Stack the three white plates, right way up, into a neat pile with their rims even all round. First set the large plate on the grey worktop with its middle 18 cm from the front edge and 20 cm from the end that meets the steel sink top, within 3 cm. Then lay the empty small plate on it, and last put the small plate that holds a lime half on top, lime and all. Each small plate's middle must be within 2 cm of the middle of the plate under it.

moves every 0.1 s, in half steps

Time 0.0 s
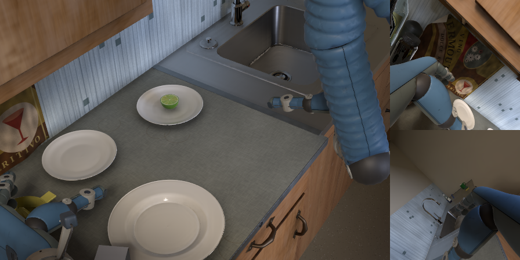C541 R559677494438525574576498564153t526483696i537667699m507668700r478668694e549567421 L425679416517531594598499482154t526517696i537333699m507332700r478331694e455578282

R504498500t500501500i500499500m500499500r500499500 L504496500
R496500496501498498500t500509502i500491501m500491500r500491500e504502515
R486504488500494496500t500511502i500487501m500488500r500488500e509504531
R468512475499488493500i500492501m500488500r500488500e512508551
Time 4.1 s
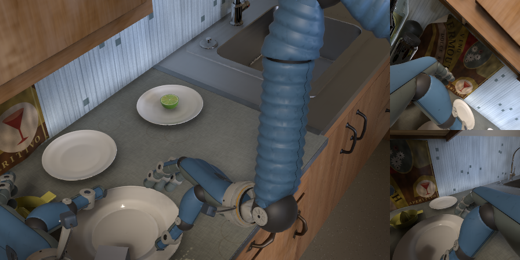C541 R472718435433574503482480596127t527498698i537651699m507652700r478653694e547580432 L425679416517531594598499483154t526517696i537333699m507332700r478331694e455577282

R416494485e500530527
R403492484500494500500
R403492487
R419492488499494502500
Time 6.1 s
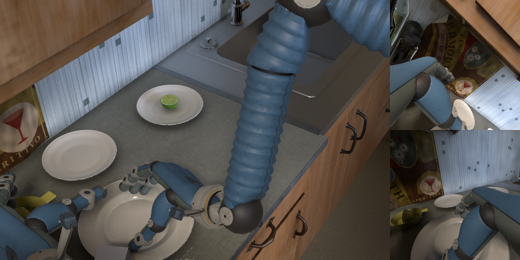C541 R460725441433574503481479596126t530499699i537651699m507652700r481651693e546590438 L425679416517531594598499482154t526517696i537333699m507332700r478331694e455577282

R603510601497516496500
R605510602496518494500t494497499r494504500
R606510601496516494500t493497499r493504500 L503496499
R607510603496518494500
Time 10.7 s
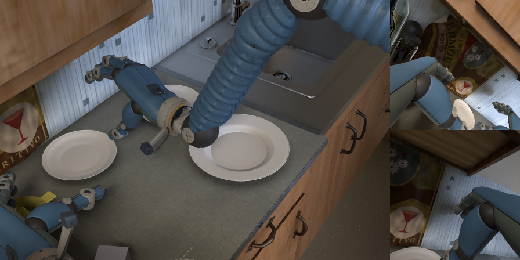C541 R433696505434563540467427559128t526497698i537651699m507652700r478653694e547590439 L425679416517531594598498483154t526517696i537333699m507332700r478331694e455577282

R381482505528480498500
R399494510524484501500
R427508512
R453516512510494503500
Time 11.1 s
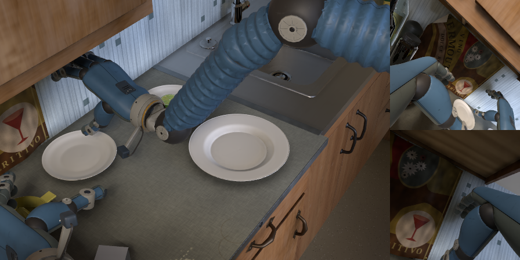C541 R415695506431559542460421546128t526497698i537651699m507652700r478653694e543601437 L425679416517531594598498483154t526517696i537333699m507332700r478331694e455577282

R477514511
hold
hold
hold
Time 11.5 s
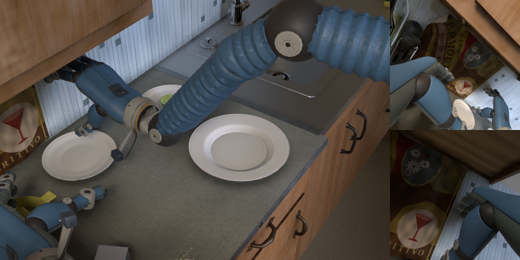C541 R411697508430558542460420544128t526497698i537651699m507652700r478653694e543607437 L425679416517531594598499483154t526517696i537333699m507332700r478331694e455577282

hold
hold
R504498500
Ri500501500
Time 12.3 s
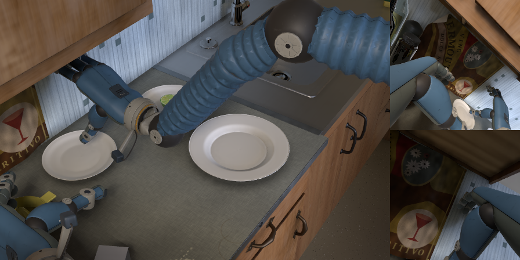C541 R411697508430557542460419544153t526468690i537683685m507675690r478667689e543608438 L425679416517531594598498482154t526517696i537333699m507332700r478331694e455577282

Rt499474481i500518487m500526484r500534481
Rt500488488i500512490m500514490
Ri500507495m500509494r500512491
Rt501498497r500508494
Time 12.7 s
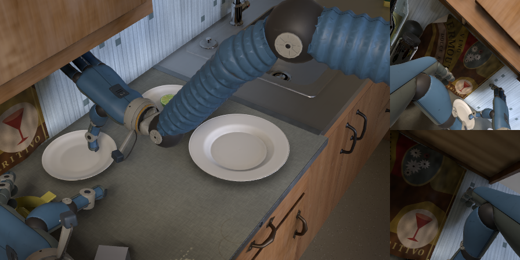C541 R411697508430557542460419544153t526450674i537699673m507697676r478696672e543608438 L425679416517531594598498482154t526517696i537333699m507332700r478331694e455577282

hold
hold
R504512500
R504528500
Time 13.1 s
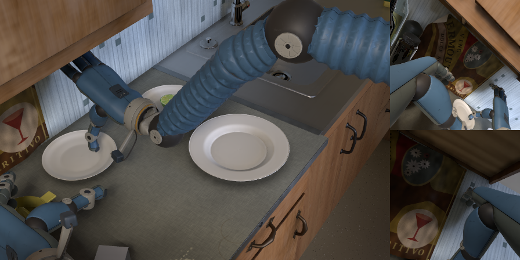C541 R411697508430557542460419544153t526449672i537700672m507701673r478701668e543608438 L425679416517531594598498482154t526517696i537333699m507332700r478331694e455577282

R504546500
R505556498
R512556495
R524552488
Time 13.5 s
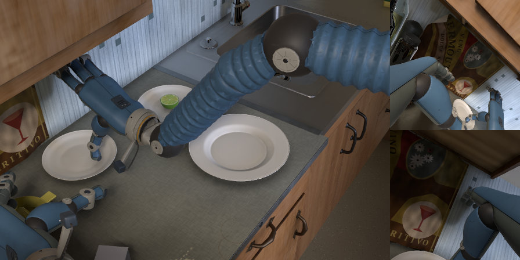C541 R412706507430558542460420544153t526449672i537700672m507701673r478701668e542615438 L425679416517531594598498483154t526517696i537333699m507332700r478331694e455577282

R544534480
R562518471
R567502469497498496500
R562494471495496488500t499496497
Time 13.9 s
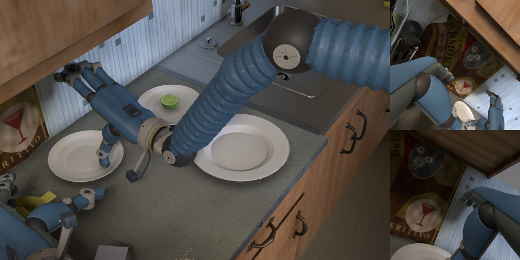C541 R420709503430557542460419544153t527452675i537700672m507701673r478701668e542613438 L425679416517531594598499482154t526517696i537333699m507332700r478331694e455577282

R539482481491492478500t499495496
R514474489488486467500t499495495e510418498
R498474495485484459500t499497497
R494486495482482455500t500500499
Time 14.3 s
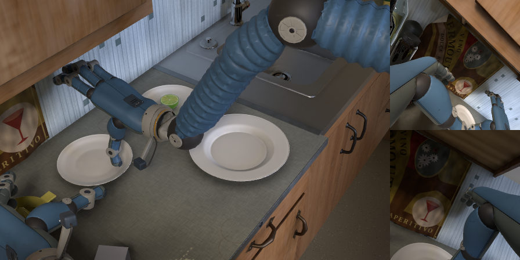C541 R422707501437570534445430546153t525448671i537700672m507701673r478701668e544600437 L425679416517531594598499482154t526517696i537333699m507332700r478331694e455577282

R496502491480482454500t501500500
R496516489480482454500
R497526487482480455500t501500500
R498530486482480455500
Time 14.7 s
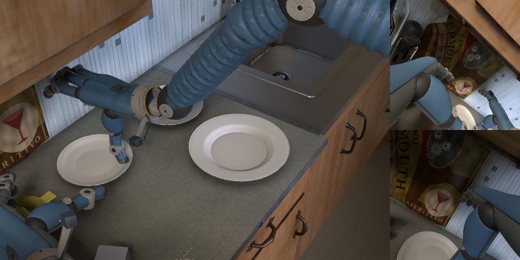C541 R421710499452585522428448546153t526448672i537700672m507701673r478702668e546592439 L425679416517531594598498483154t526517696i537333699m507332700r478331694e455577282

R504538484482482455500
R506540483484482456500
R512544481483482458500
R512544481484482461500
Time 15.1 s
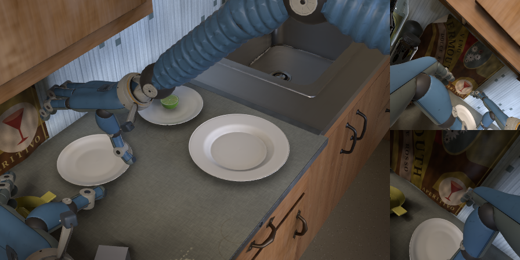C541 R423719495477597508412476541153t526448672i537700672m507701673r478702668e549594445 L425679416517531594598499483154t526517696i537333699m507332700r478331694e455577282

R513542484485484463500
R512536486487486469500
R513528488489490477500
R513520488492492485500 L503496499
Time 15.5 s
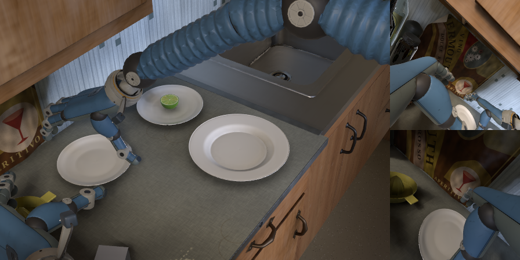C541 R425725492495600499406496535153t526448672i537700672m507701673r478702668e550604451 L425679416517531593598498483154t526517696i537333699m507332700r478331694e455577282

R511510492495496493500
hold
R506500496 L504496500
hold
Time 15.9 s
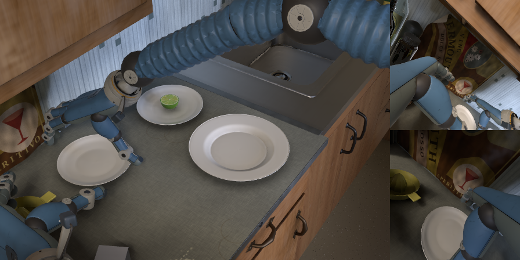C541 R426727492497600498406498534153t526448672i537700672m507701673r478702668e550607452 L425679416517531594598499482154t526517696i537333699m507332700r478331694e455577281

hold
hold
hold
R505494498
R504494496
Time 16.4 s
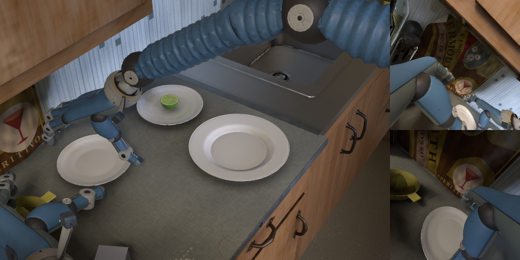C541 R425727491497600497406498534153t526448672i537700672m507701673r478702668e550607452 L425679416517531594598498483154t526517696i537333699m507332700r478331694e455577281

hold
hold
hold
hold
R504512500t500505503i500496504m500495504r500496504
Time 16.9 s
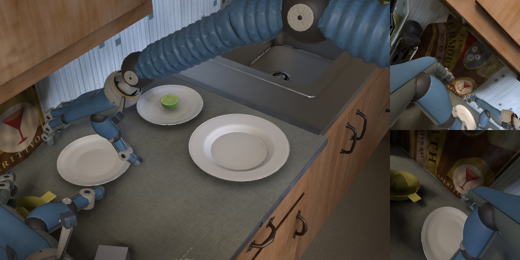C541 R425727491497600498406498534153t526448672i537700672m507701673r478702668e550607452 L425679416517531594598498483154t526517696i537333699m507332700r478331694e455577281

R504528500t501508509i500488512m500488512r500488512
R504538500t500513511i500488512m500488512r500488512
R504536500t500512509i500487511m500488511r500487511
R504524500t500511507i500486510m500487510r500487510
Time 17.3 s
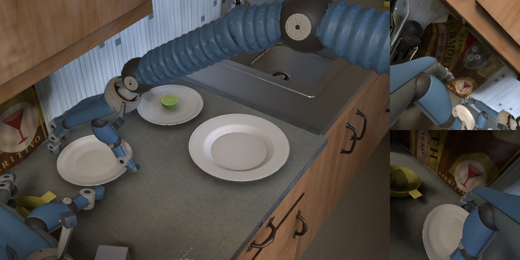C541 R425732491498600497406499534153t526461683i537687685m507688687r478688681e550612452 L425679416517531594598498483154t526517696i537333699m507332700r478331694e455577282

Rt500506505i500487509m500487509r500487509
Rt500501502i500500499m500501498r500497502
Rt499499497i500500498m500504495
R510504498t500500497i500499498
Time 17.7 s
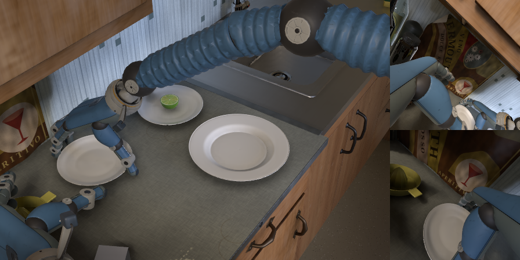C541 R425733491496600497406498534153t527461684i537684688m507684689r478680687e550614452 L425679416517531594598499483154t526517696i537333699m507332700r478331694e455577282

Rt500505502i500492504m500494503r500495503
Rt499507503i500491505
Ri499489506
Ri499489505
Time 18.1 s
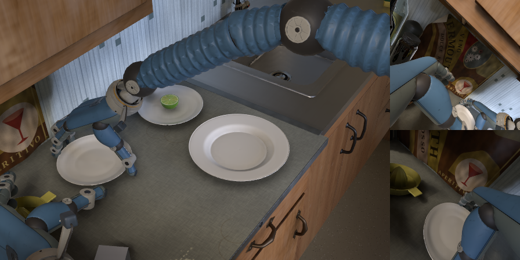C541 R425733492496600498406497534153t528466686i538685688m507684690r478676689e550613452 L425679416517531594598499482154t526517696i537333699m507332700r478331694e455577282

Rt498504501i499487505m500493502
hold
R506496496t497505501r500498501
R508486497i499486505m500492502
R510470498t497506502i499485506r500497501
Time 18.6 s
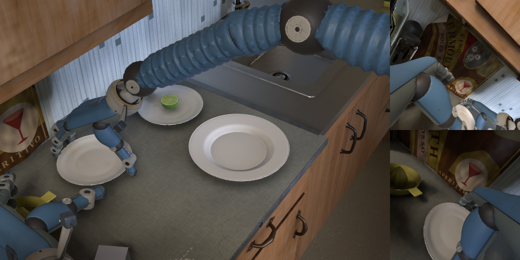C541 R426733492497600498406498534153t528467686i537685688m507684690r478676689e550613452 L425679416517531594598498482154t526517696i537333699m507332700r478331694e455577282

R512450499
R513432500
R512430499
R513438497
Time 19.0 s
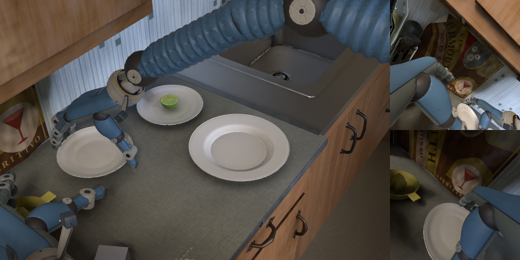C541 R427725492496600498406497534153t527467687i537685688m507684691r478676690e551604453 L425679416517531594598499482154t526517696i537333699m507332700r478331694e455577281

R510458498
hold
hold
hold
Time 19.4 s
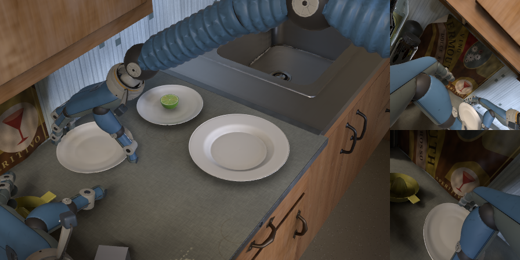C541 R427722492497600498406498534153t527467687i537685688m507684691r478676690e552601453 L425679416517531594598498482154t526517696i537333699m507332700r478331694e455577281

hold
hold
Rt496506501i500485506m501492502r501497501
hold
R504492500
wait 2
R520490501
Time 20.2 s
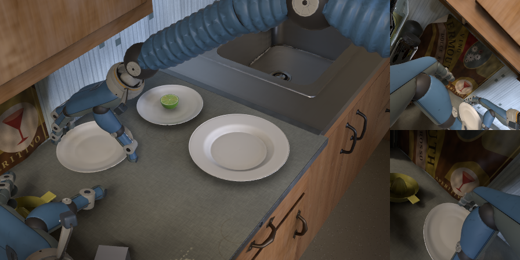C541 R427721492497600497406498534153t527467687i538685688m507684691r478676689e552601453 L425679416517531594598498482154t526517696i537333699m507332700r478331694e455577281

R538488504500502500500
R568484507500506500500
R596478510500508500500t497504501r500496502
R622478512501512498500
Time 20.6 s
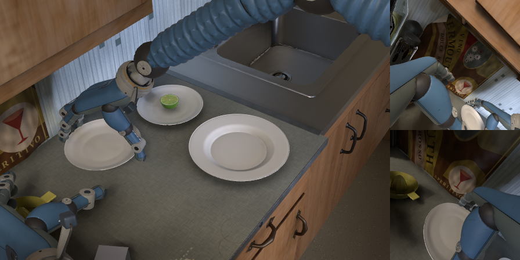C541 R435720493496600498407497536153t527467687i538685688m507684691r478676690e555592454 L425679416517531594598498482154t526517696i537333699m507332700r478331694e455577281

R639478512499512497500
R651482516499514497500
R655484517498514495500
R656490518496514494500
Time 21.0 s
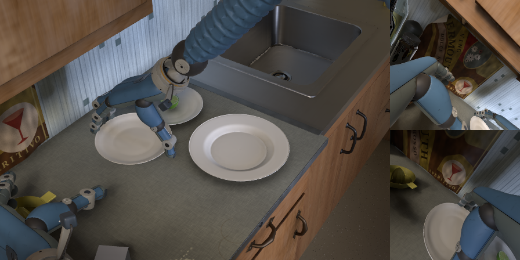C541 R456717495494600500410494543153t527467687i538685689m507684691r478675690e563574454 L425679416517531594598499482154t526517696i537333699m507332700r478331694e455577281

R656492516496512494500
R657496517496512494500
R657498517496512494500t496504501i499484506r501496501
R657498517496514494500
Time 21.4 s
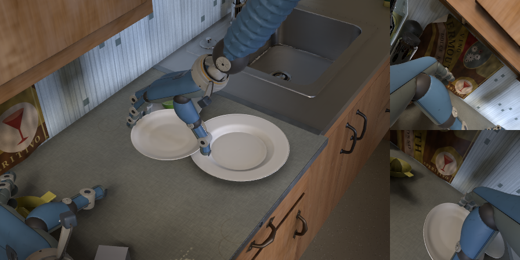C541 R479717497494600500413495549153t527467687i538685689m507684691r478675690e572563456 L425679416517531594598498482154t526517696i537333699m507332700r478331694e455578281

R657498517496514494500
R657498517496514494500
R656500516496514494500
R650508517498514495500
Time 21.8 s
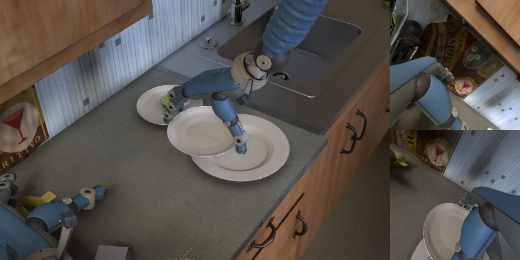C541 R502717500494600500417495556153t526467687i538684689m507683691r479675690e581556459 L425679416517531594598499482154t526517696i537333699m507332700r478331694e455578281

R639518514498512495500
R605536510t498505501i498484506m500493502r500495502
R566550506
R532552503498502495500
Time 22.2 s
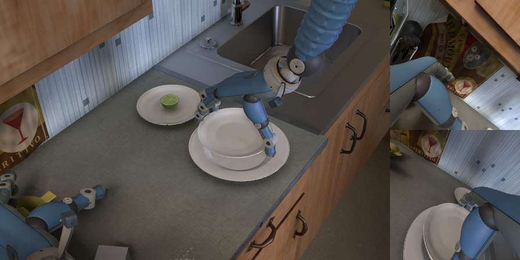C541 R520721501494600499420496560153t527467687i537684689m507683691r478675691e588555464 L426679416517531594598499482154t526517696i537333699m507332700r478331694e455578281

R513546502i499485506r501496501
R504528500
L502496496
hold
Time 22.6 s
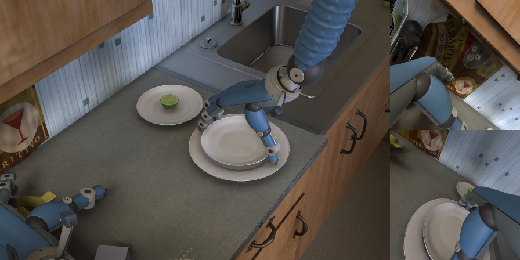C541 R521727502496600499420498560153t527467687i537685689m507683691r478675690e585559466 L425679416517531593598498482154t526517696i537333699m507332700r478331694e455578282

hold
hold
R503496499
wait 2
R503500499t497502501i500492503m500496500r500498501
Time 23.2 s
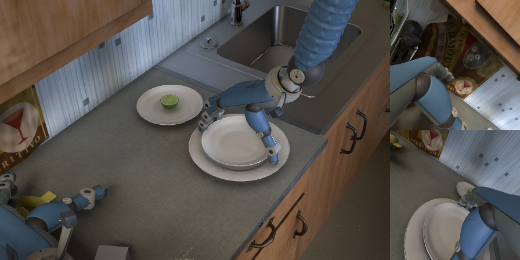C541 R521727502496600499420498560153t527467687i537685689m507683691r478675690e585560466 L425679416517531593598499482154t526517696i537333699m507332700r478331694e455578281

Rt500499500i500500501m500499500r500500501
R503502499t499499499i500502499m500502499r500502499
R503502499t505497498i500502498m500503498r500503498
Rt501497497i500504496m500504497r500504497
